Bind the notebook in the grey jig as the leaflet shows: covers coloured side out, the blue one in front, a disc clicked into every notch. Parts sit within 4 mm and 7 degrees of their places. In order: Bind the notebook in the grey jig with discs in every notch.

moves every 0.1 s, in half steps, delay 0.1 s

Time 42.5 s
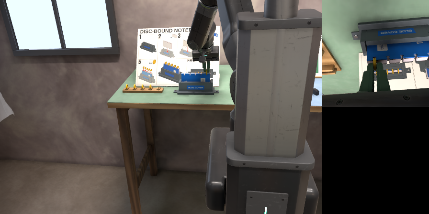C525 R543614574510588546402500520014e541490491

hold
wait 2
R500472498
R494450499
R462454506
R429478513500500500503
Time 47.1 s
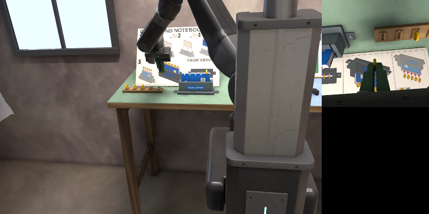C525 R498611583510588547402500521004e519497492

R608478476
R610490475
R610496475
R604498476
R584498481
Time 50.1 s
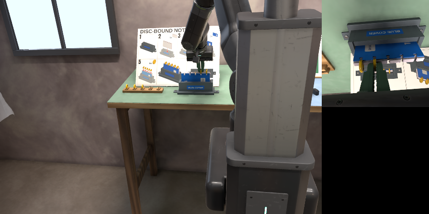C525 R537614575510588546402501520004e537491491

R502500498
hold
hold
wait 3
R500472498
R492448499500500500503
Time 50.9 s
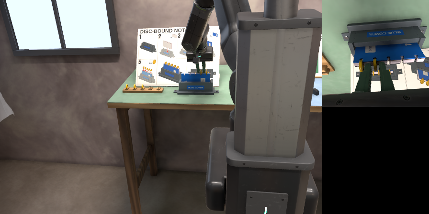C525 R537614575510588546402501520014e538490490

R458454506
R423478514500500500504
R404496519
R400502519
R400506519
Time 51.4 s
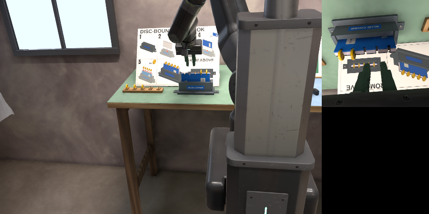C525 R520606579510588546402501520018e529491488

R399510517500500500504
R401518517
R403526517502500502503
R407534516
R409538514
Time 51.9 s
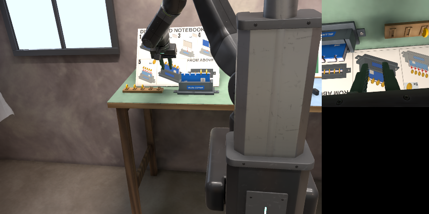C525 R493612584510588547402501520025e513502493

R411538513
R417536513502500502503
R433528510
R453520507
R476508504
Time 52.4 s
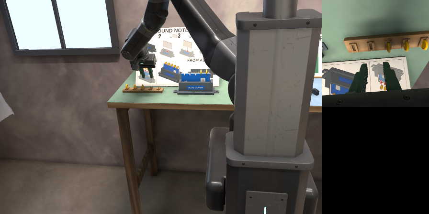C525 R472621588510588547402500521028e501514497

hold
hold
R502498498
R500502500500502500496
R491520505
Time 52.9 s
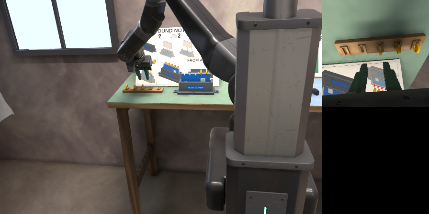C525 R470622588510588547402500521028e500515498

R483538511
R487544508
R496538503
R502522498
hold
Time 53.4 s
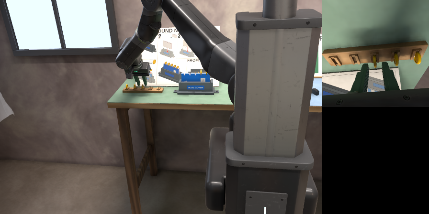C525 R467632590511588547402500522024e497522501

R502498498
R502498498500500500476
hold
hold
hold
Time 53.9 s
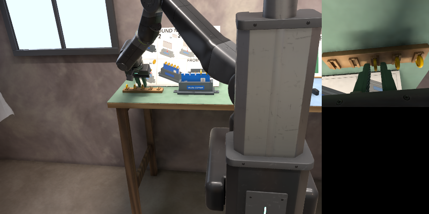C525 R467632590510588547402500521004e497522501

hold
hold
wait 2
R502472498
R508446497
R533432491
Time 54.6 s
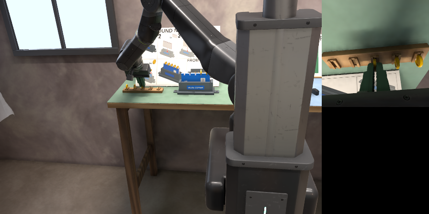C525 R468629590510588547402500521004e498519500

R560436485
R580446482
R590456478
R592460478
R594460478
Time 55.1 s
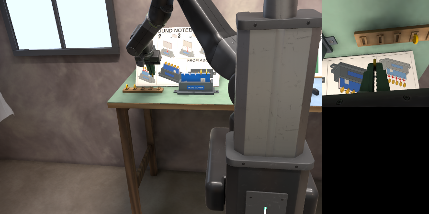C525 R483616587510588547402500521004e509506495

R594464478
R596470477
R598480477
R600490477
R598496477
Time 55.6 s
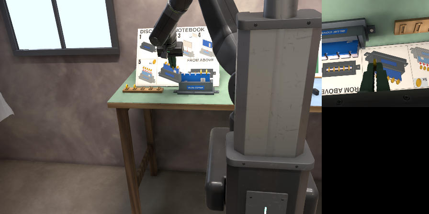C525 R511607581510588547402500521004e527493489

R590498480
R572498483
R552500486
R529498492
hold
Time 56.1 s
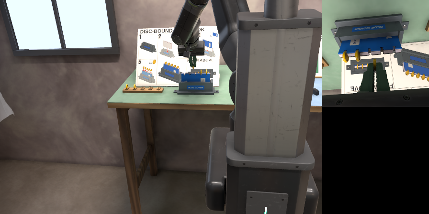C525 R530607577510588547402500521004e535489488

hold
hold
R502498498500498500500
R502502498
R502516498
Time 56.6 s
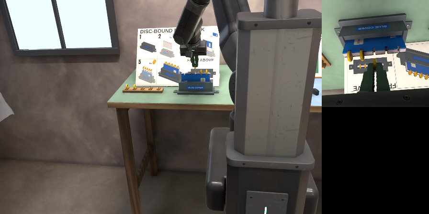C525 R531607577510588547402500521004e535489488

R500530498
R500530498
R502522498
R502514498
R502512498
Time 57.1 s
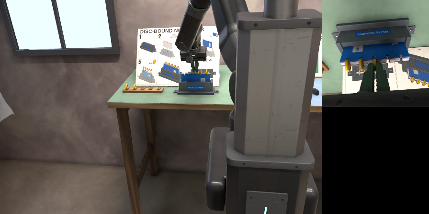C525 R531614577510588547402500521004e534492492

R500508498
hold
R502498498
R502490498
R500488500
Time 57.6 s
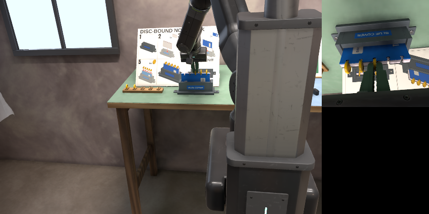C525 R531614577510588547402500521004e534492492

hold
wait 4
R500496498
hold
hold
hold
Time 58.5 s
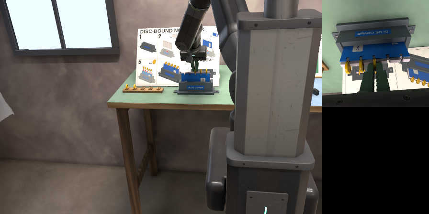C525 R531613577510588547402501521004e534492491

R500502498
R500506498500500500510
R500506498
hold
hold
hold
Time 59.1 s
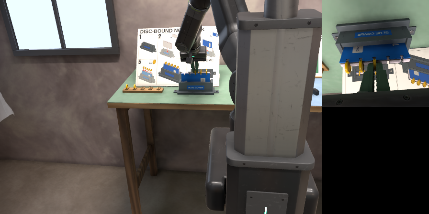C525 R530614577511588547402501521014e534492492

hold
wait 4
R504498497
hold
hold
hold
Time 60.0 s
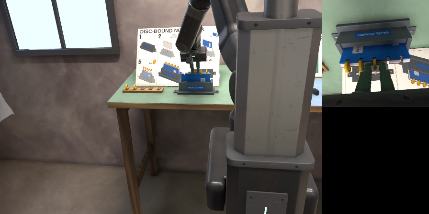C525 R531614577510588547402501521014e534492492

R500470498
R490446500500500502503
R456454505
R421482514500500500505
R398500520
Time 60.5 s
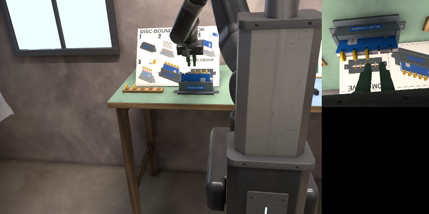C525 R522606578510588547402500520014e531490488

R394506520500500500507
R397512518
R399518517502500500500
R399526517
R401530517502500500504
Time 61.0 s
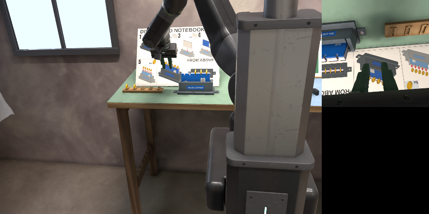C525 R494611584511588547402501521021e515500492

R403532517
R403532517
R403532517
R409528516500500502503
R427522511
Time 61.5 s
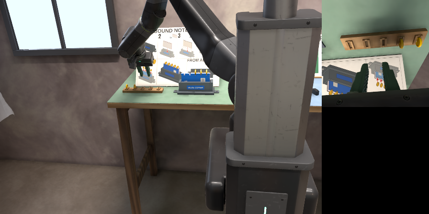C525 R467620589511587547402501521028e499515497

R449516508
R474508504
hold
R502498498
hold
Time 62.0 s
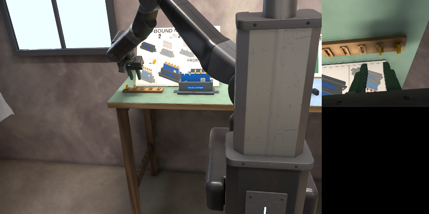C525 R460622590510587547402500521028e495520498

R500502498502500500496
R493518505
R485538510
R487544510
R494538503
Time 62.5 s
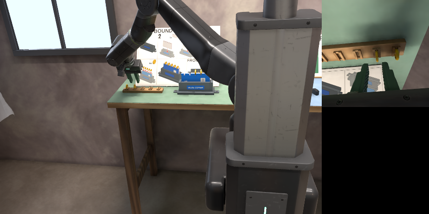C525 R458629592511587548402500521024e492526500

R502520498
hold
R502498498
R500498498500500500476
hold
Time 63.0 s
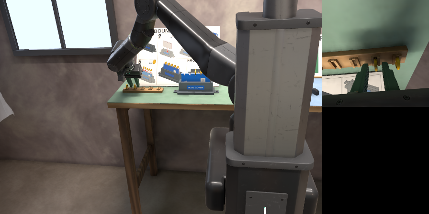C525 R458632592511587548402500521024e492528501

hold
hold
hold
hold
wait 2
R504470497
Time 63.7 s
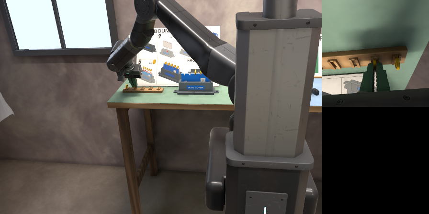C525 R458632592511587548402500521004e492528501

R510444497
R537432490
R568442484
R588452481
R596462477
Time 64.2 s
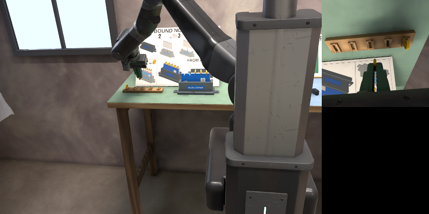C525 R470618589510587548402500521004e501513497

R598466477
R598466477
R599466475500500500500
R599468475
R600474477
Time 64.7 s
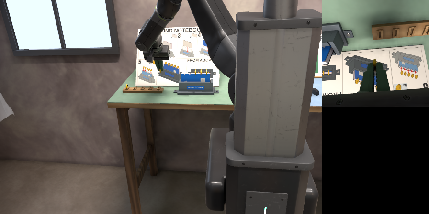C525 R496610584510587548402500521004e517498492

R602482478
R600490479
R594494478
R576496482
R556498485
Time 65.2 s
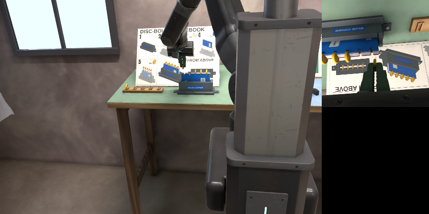C525 R521607579510587548402500521004e530491488

R531500491500500498500
hold
hold
hold
R500516498
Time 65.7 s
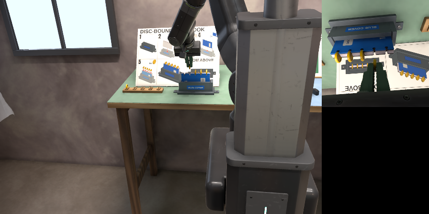C525 R524607578511587548402501521004e532490488

R500530498
R502530500
R502520500
R502516498
R500514498
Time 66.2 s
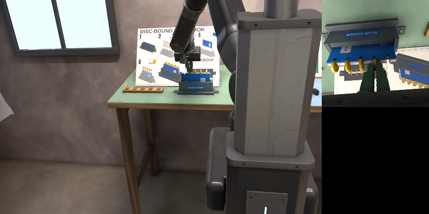C525 R525614578511587548402501521004e531493492

R499510496
R500508498
R500500500
R500490500
hold
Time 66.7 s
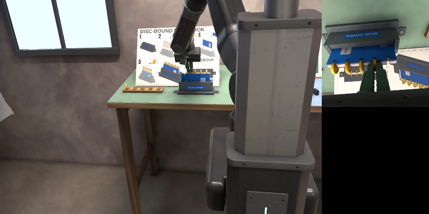C525 R524614578511587548402501521004e531493492

R500492498
hold
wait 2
R502500498
R502504498500500502510
R500504498
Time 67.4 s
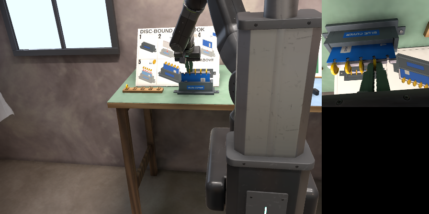C525 R524613578511587548402501521004e531493492

R500502498
hold
hold
hold
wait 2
R500468498
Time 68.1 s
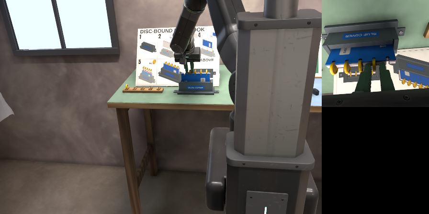C525 R524614578511587548402500521014e531493492

R490444501500500500504
R455454507
R415486515500500500506
R394506520
R392512520500500500508
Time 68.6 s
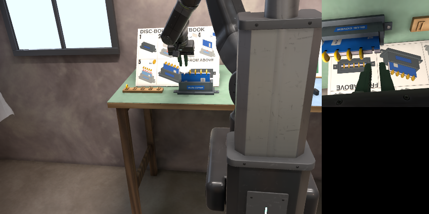C525 R512607581510587548402500521020e524494489

R395518518
R395524518
R395526518
R397528518502500500504
R397528518
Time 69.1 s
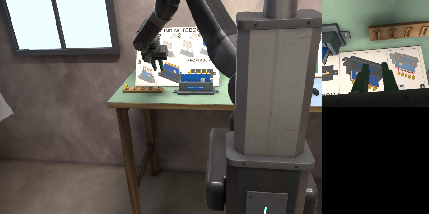C525 R483613586511587548402501521026e507506494

R397528518
R399526517
R405524516
R423520512
R445514508502500502503
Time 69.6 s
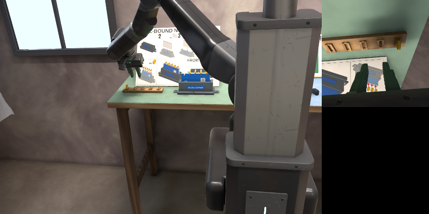C525 R456621591511587548402501521026e492523498

R470506504
hold
hold
hold
hold
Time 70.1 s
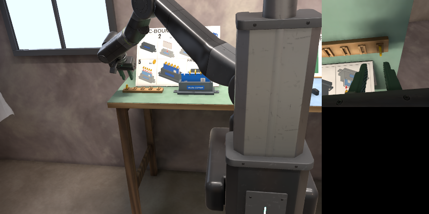C525 R451622592511587549402500521029e490526498

hold
R491518505500500500495
R482538513
R485548510
R496538503
R502520498
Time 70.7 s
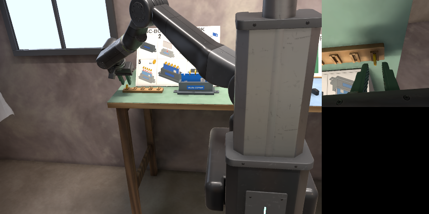C525 R448631594511587549402501521024e487534501

hold
hold
R500498498500500502476
hold
R502498498
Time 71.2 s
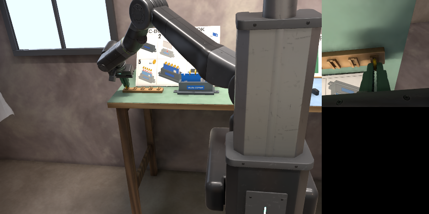C525 R448632594510587549402500521004e487535501

hold
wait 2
R504470497
R512442496
R541432490
R574446483
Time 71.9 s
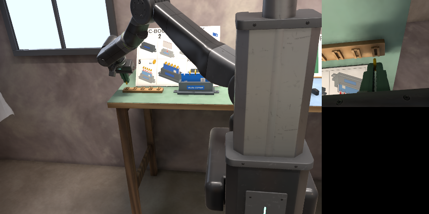C525 R451623593510587549402500521004e491527499

R594456478
R601466475
R603470474
R604470476
R604470476
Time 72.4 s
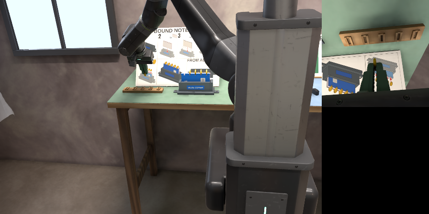C525 R478614588510587549402499521004e506508495

R604470476
R604472476
R606474476
R604480476
R598488477
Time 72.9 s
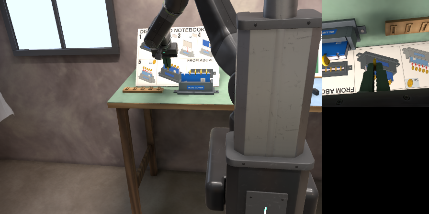C525 R505607582510587549402499521004e522495490

R580494482500498500500
R559496487
R531498491
hold
hold
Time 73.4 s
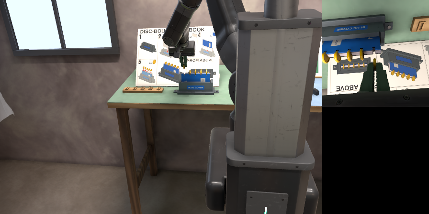C525 R518607579509587549402499520004e529491488

hold
R502516498
R502532498
R502532500
R502522498
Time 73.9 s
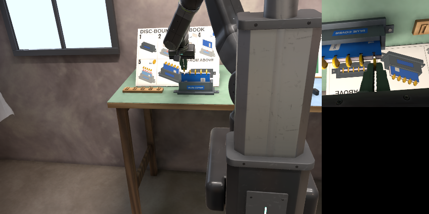C525 R518612579510587549402500520004e528494491

R502516498
R500514498
hold
hold
R502498500
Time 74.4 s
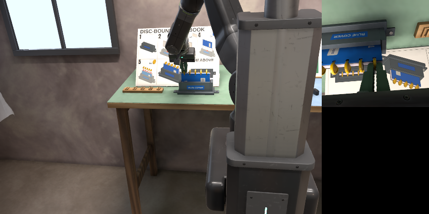C525 R518614579510586549402500520004e528495493

R502490498
R500488498
hold
hold
hold
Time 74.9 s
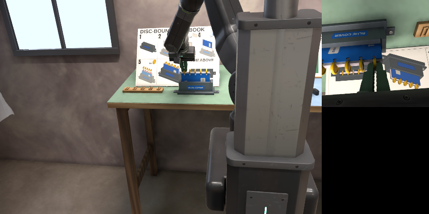C525 R518613579510587549402500520004e528494492

R500502500
R500506500500500500510
hold
hold
hold
hold
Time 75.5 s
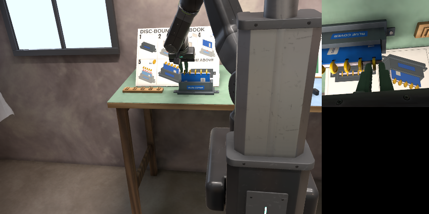C525 R518614580510587548402500520014e528495493

hold
R504472497
R505446493500500500522
R517436477498500500500
R531444461496500501524
R539454454494500501500
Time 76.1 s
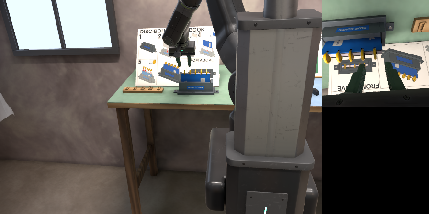C525 R520604577510587548402500520046e532488484

R541466451492502501513
R534476458
R524482470496500501500
R514490484
hold
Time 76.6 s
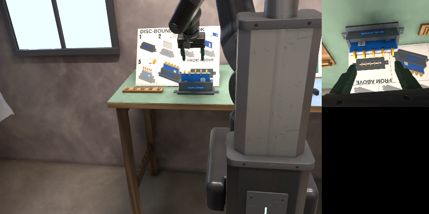C525 R529596567509590544402500520070e537482475

hold
hold
hold
hold
hold
